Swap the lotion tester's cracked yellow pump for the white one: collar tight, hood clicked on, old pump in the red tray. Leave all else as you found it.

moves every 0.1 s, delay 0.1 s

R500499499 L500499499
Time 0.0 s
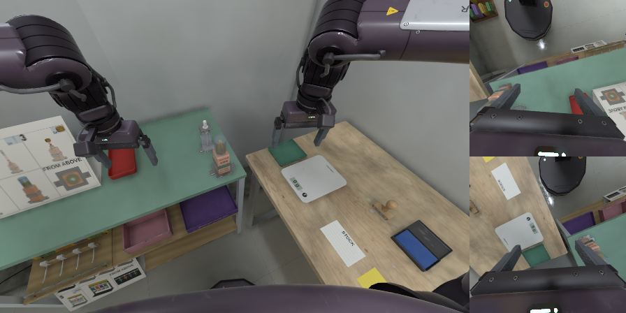C550 R542595338500600500400500491110e596511288 L431599323500600500400500491110e391510262

B503502496
B510506486
L500500500 B520512472
R499501502 B529518459
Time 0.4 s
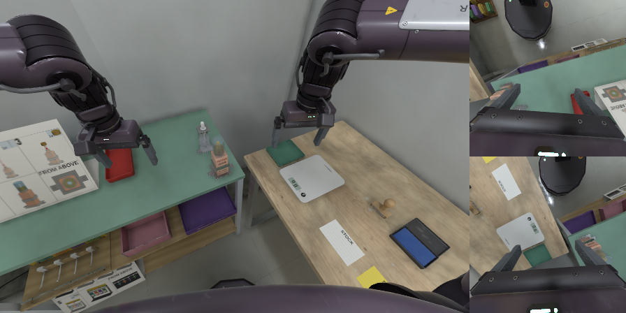C550 R542594339500600500400500491110e595511290 L431598324500600500400500491110e391510262

B536522449
B541524442
B544526439
B544526439
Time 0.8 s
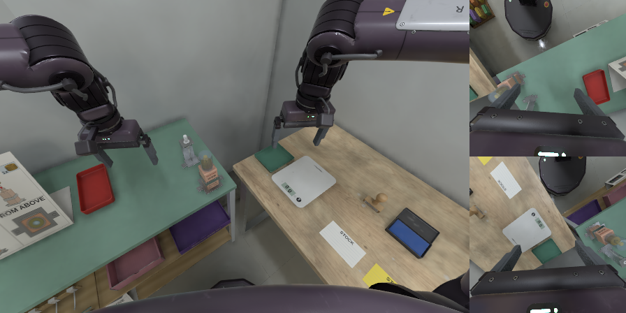C550 R542595339500600500400500491110e596511288 L431599324500600500400500491110e393510258

B540524442
B535520449
B528516460
B520512472
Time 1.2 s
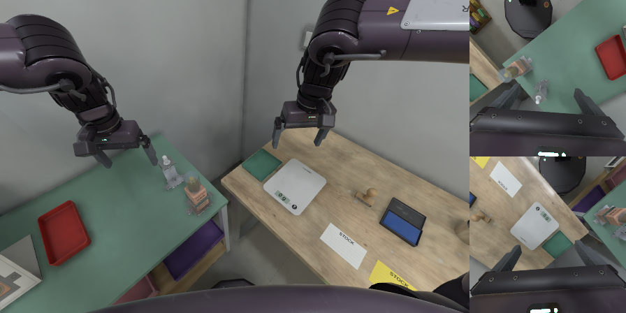C550 R543594338500600500400500491110e597511287 L431599323500600500400500492110e392510258

B510507486
hold
hold
hold
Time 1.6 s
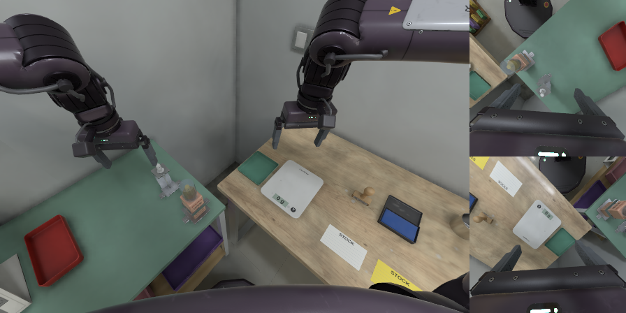C550 R542594337500600500400500491110e597511286 L431599322500600500400500492110e391510261

hold
hold
hold
hold
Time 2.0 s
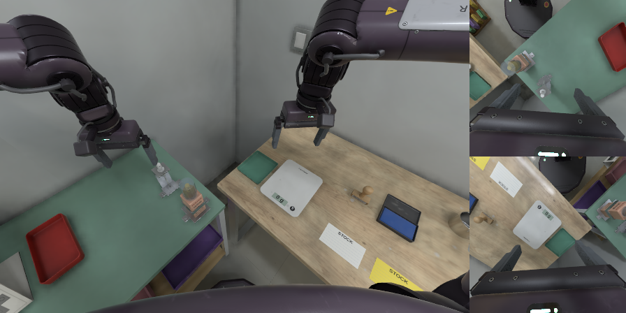C550 R542595338500600500400500492110e596511288 L431599323500600500400500491110e391510262

hold
hold
R501499498
R502499500
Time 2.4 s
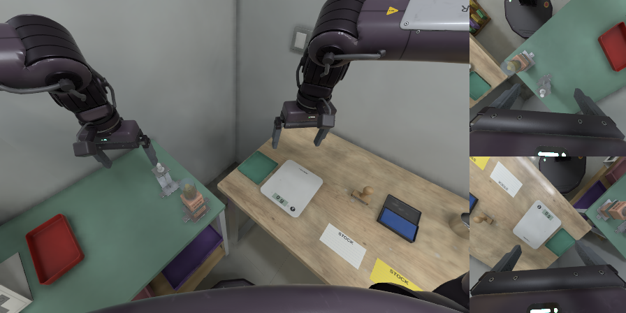C550 R542594338500600500400500491110e596511288 L431599323500600500400500492110e391510262

R504498500500501501500
R507495499501503501500
R511493499501503501500
R513491498501504502500e506497491
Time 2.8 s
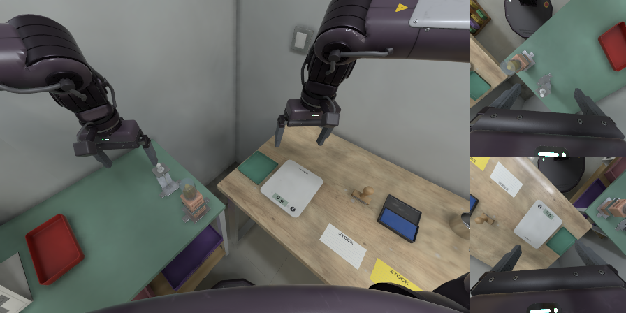C550 R545593338499600501400499494110e598511286 L431599323500600500400500491110e391510262

R515489498501505502500e508496489
R517489498501505503500e510498488
R518488497501506504500e513500485 L500500499
R519487496501506504500e514501483
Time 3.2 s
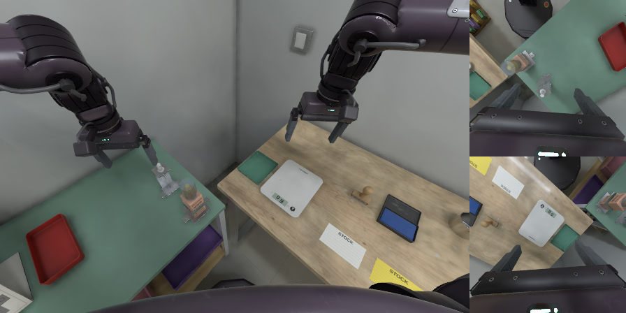C550 R551589338495600502400495501110e603510281 L431599323500600500400500491110e391510262

R519487494502506505500e515502482
R519487492502507506500e517504480
R519487491501507507500e517507479
R517487490501507509500e517510478
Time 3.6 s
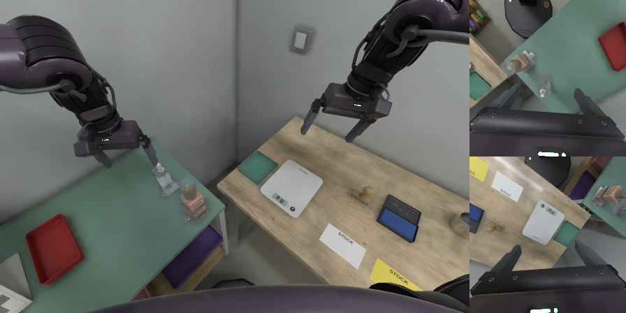C550 R560583336487599505402486511110e611512271 L431599323500600500400500491110e391510262

R515488489501506510500e518512477
R512490488501506511500e517515478
R508491487501505512500e517519478
R505492487501504513500e516523480
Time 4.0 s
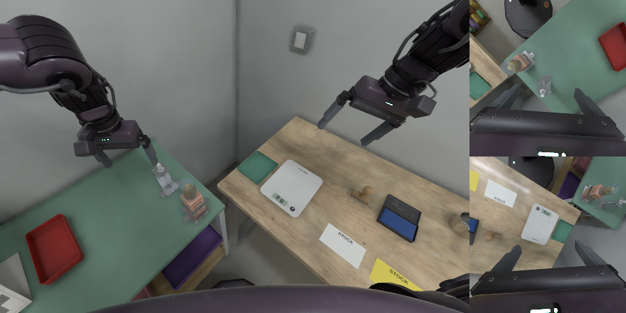C550 R566578332471595509407470520110e620518260 L431599323500600500400500491110e391510262

R501493487501503514500e515526482
R497494488501502515500e513529485
R494496490501501515500e511531488
R490497492501500515500e508531492
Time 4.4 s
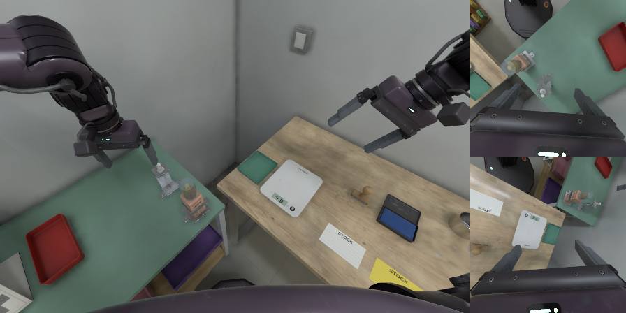C550 R566576327451586512417449523110e627531251 L431599323500600500400500491110e391510263

R487499494501499515500e506531495
R485501496501498514500
R482502499501497513500
R480503501500496512500e499524508
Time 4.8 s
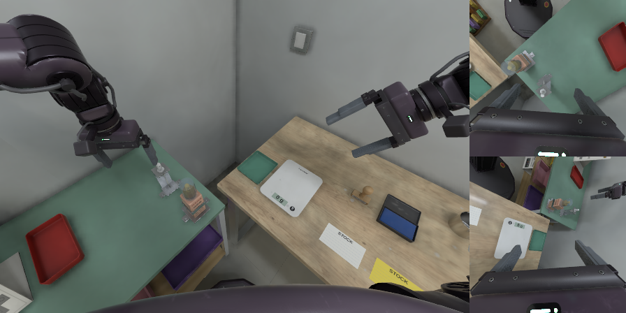C550 R560575325432573512430432521110e630548250 L431599324500600500400500491110e391510263

R476504502500495511500e497522512
R470503502501494511500e496524517
R467503501501493510500e493526521
R463501500501491508500e490522526
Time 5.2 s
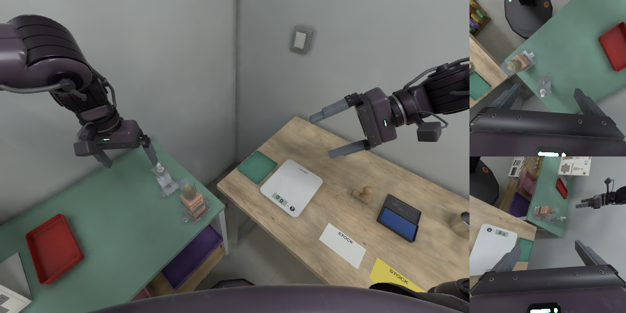C550 R549577327420560506441421515110e629559255 L431599323500600500400500491110e391510262

R460499499502490507500e489516530
R457497497502489506500e486514533
R455497494502488504500e483511536
R454497492503487502500e482503537
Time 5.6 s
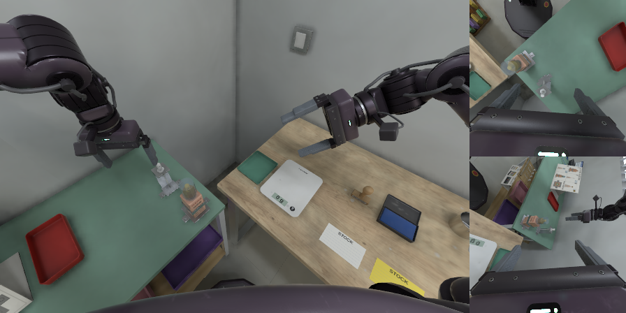C550 R530577327415552493448415504110e624567267 L431599323500600500400500491110e391510262

R454498489503486500500e481496536
R456498487504486498500e478493537
R459499485504487497500e478489534
R462501483505487495500e478483531
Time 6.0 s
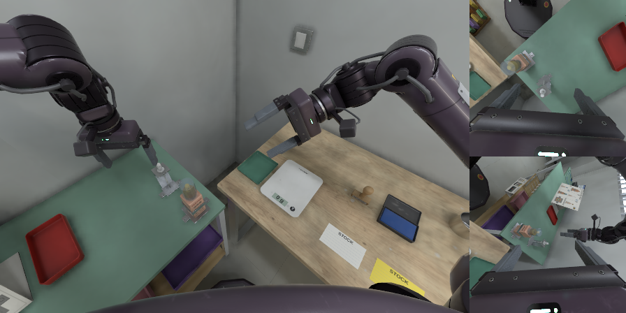C550 R511577322419554478447416489110e616566282 L431599323500600500400500491110e391510262

R466504482505487493500e476479530
R470506483506488492500e476476527
R474509484507489491500e477473524
R479511485507490490500e477471520
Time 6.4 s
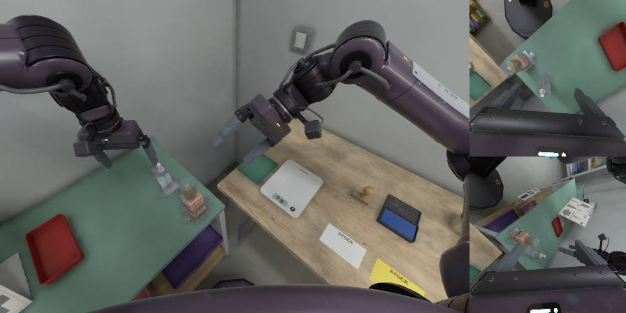C550 R496579315431564468442424471110e606557295 L431599323500600500400500491110e391510262

R485512488507491489500e477468516
R490513491507491488500e476467514
R494514493508493488500e475468510
R498515497508494487500e477467507
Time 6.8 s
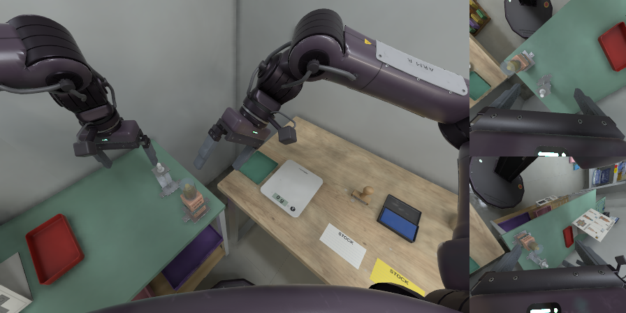C550 R490585310448579467435438455110e596543302 L431599323500600500400500491110e391510262

R502515500508495487500e478465503
R506513503509496488500e480468500
R509511505509497488500e481471498 L501499499
R511510507508498488500e481472497
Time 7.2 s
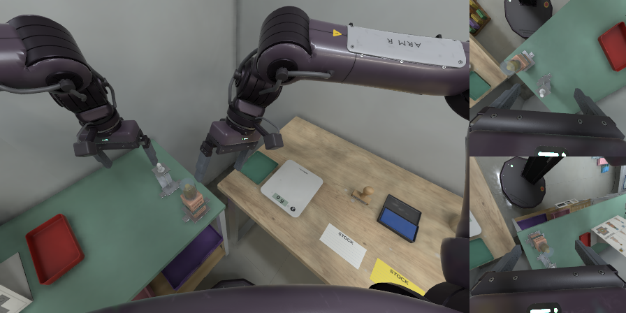C550 R491592311467591475429458443110e587529303 L431599323500600500400500491110e391510262

R513508509508499489500e483474495
R514506510508499490500e484476494
R514505510507500490500e486478493
R514503511507500491500e486481493
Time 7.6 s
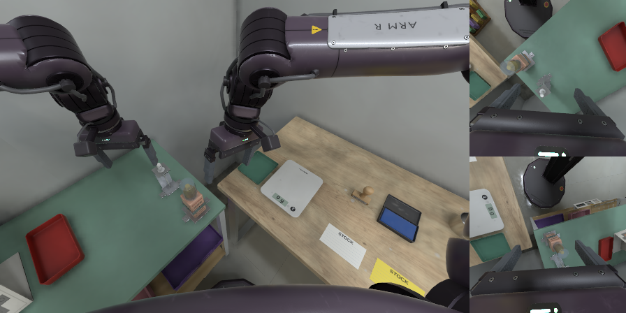C550 R496595316483597486425478438110e580517301 L431599323500600500400500491110e391510262

R514502511507500492500e488483493
R514500510506501493500e489485493
R512499508505501494500e490488494
R510499507504501495500e491490495
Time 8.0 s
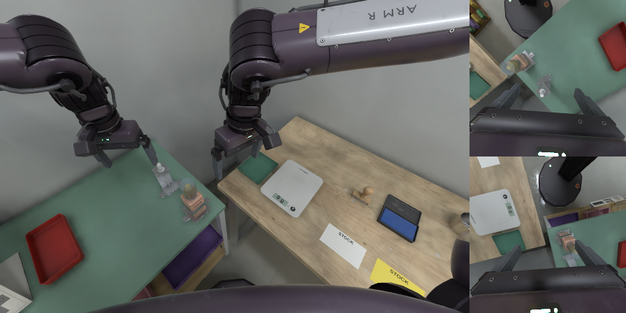C550 R502596321494600495422493437110e575509298 L431599323500600500400500491110e391510262

R509499506503501496500e493492496
R507499504502500497500e495495498
R505499502e496497499
R503499500501500499500
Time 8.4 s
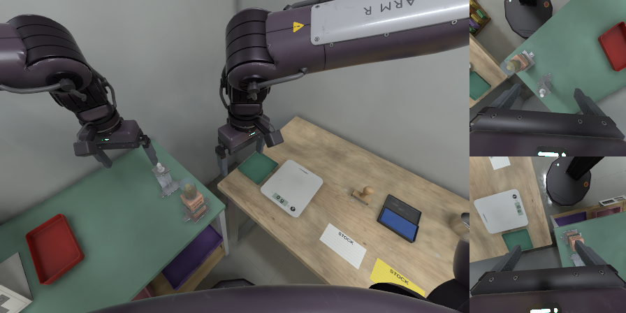C550 R505596324500600499422499437110e573505295 L431599323500600500400500491110e391510262

hold
hold
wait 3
R502499498
hold
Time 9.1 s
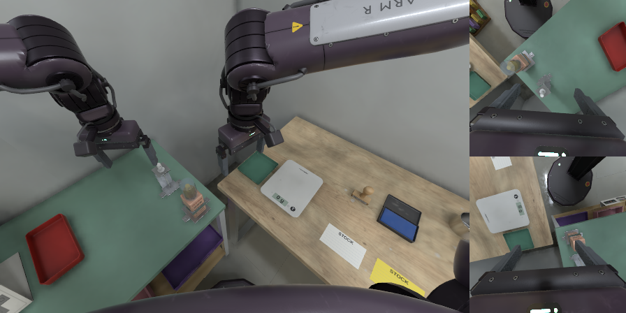C550 R505596324500600500422500438110e572504295 L431599323500600500400500491110e391510262

hold
hold
R502500499500493501460 L511504496503506498470
R502500499500486501460 L521510493507514496500
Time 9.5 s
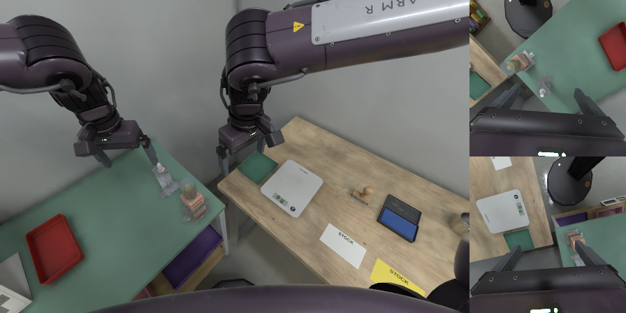C550 R505596324500600500423500436110e572504295 L431599323500600500400500493110e391510262

R501499498500486500460 L530514491511519495500
R501499498500489500500 L535516490513522495500
R501500498501494500460 L537517488515523496500
R502500499501499500472 L537516489515523496500
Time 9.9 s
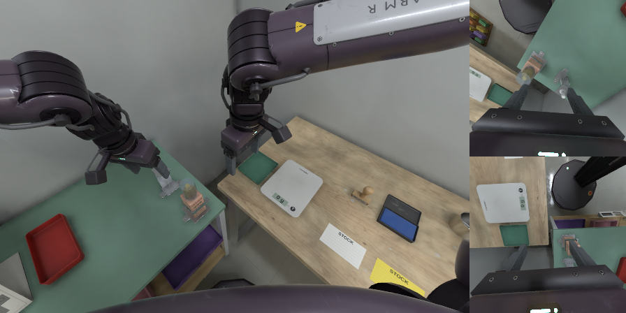C550 R506596324500600500436500423079e573504294 L445606320510598516403506524080e387514260

R502499499500500500500 L533514491513520497500
L526511493511516498500
R501500499 L519508494509511499500
L512505495506507499500
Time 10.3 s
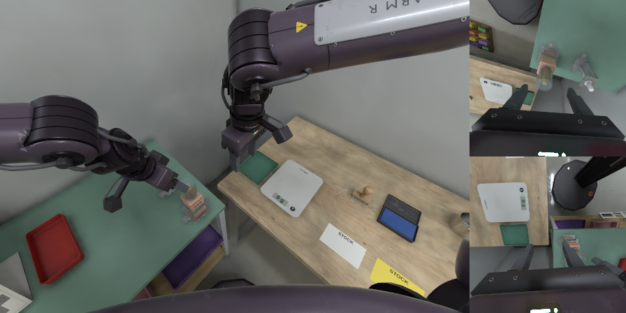C550 R506596324500600500437500423058e573504294 L458612317520593530414502550080e385517260

L506501497503504500500
L502500498
hold
hold
L501499499
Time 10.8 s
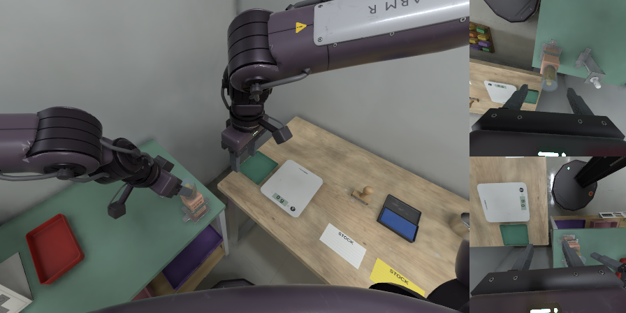C550 R506596324500600500437500423058e573504294 L460613316521592533416500555080e385518261

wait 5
L502499498
hold
L501499499
hold
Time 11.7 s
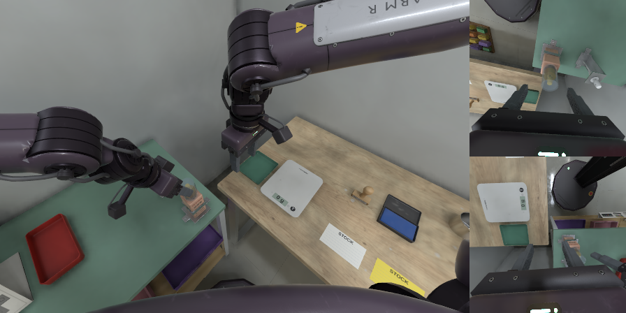C550 R506596324500600500437500423058e573504294 L460613316521592533416500555080e386517261

L501501500
L503511505
L505522511500500500484e507510521
L507530514
L508532514
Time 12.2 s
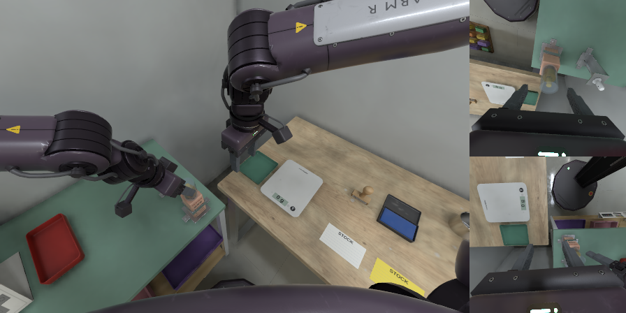C550 R506596324500600500437500423058e573504295 L461618319521592533416500554080e387519266

L507528511
L506521507
L504515503
L503510501
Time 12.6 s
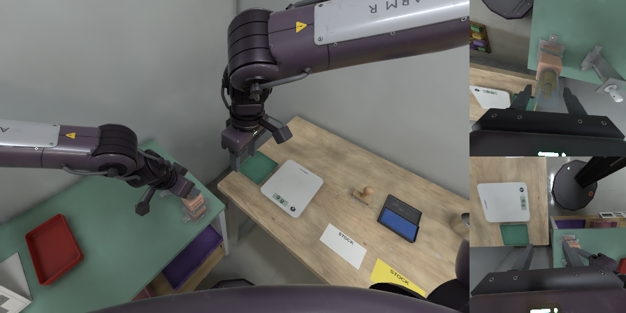C550 R506596324500600500437500423058e573504294 L464631324521592533416500555064e392524275

L502504501
L501501500
hold
L500499499500500500460
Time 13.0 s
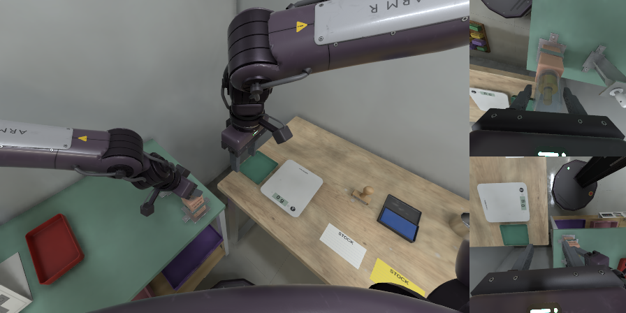C550 R506595324500600500437500423058e573504294 L464634325521592533416500555064e394525278

L500499499500500500460
L501499499500500500460
hold
hold
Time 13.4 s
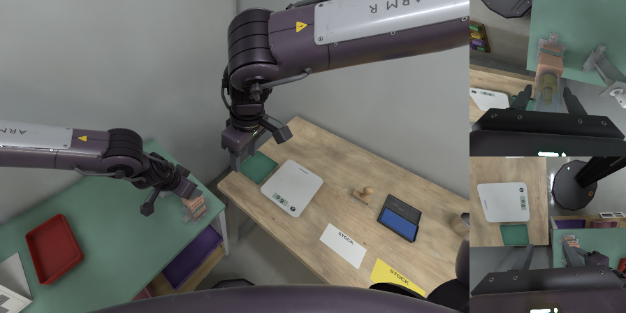C550 R506596324500600500437500423058e573504294 L464633325521592533416500555059e393525278

L501499499500500500460
L500499499500500500490
L500499499500500500490
L500499499500500500490
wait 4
L500493499
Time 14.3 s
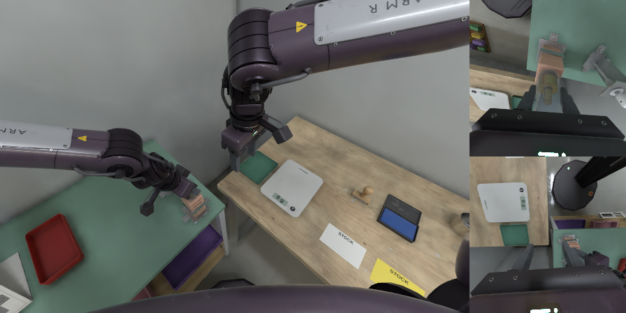C550 R506596324500600500437500423058e573504294 L464633325521592533416500555047e393525278

L500484499
L501473498
L500466498
L491463494
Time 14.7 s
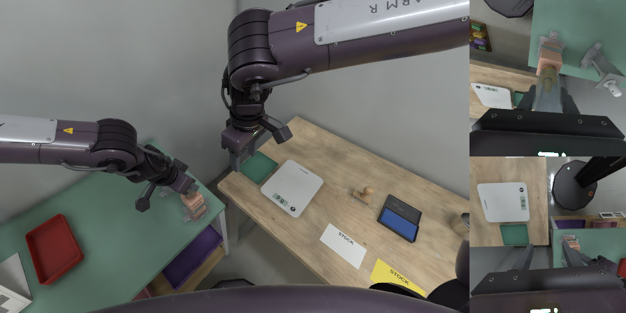C550 R506596324500600500437500423058e573504294 L464625325522592533416500555047e392522274

R499500499 L480467490
R488504499500502500500 L468485485
R476508498500505500500 L460505481
R464513498500507500500e467507512 L458518481e470532462
